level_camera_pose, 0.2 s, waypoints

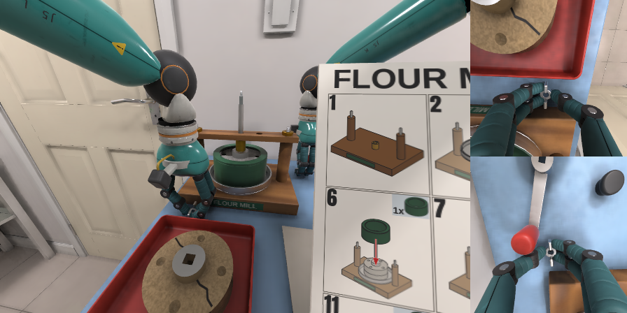R 200 226 415, 3 100 0, -13 0 -99, 8, tips 0 -12 145, 12 11 146, -12 14 147. L -91 227 247, 0 100 1, -99 0 16, 7, tips 0 11 145, 12 -14 147, -12 -13 146. Base. Head -14 24. Camera 1065, 0 41 91, 100 0 0
R550557354503600500487500401008t500500500i500500500m500500500 L477557312500600501401500516007t500500500i500500500m500500500 B500500500 E500500

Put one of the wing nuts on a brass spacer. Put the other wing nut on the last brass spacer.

R550554354503600500487501401000t500514494i500491496m500488496 L477554312500600501401500516000t500488495i500511496m500510496
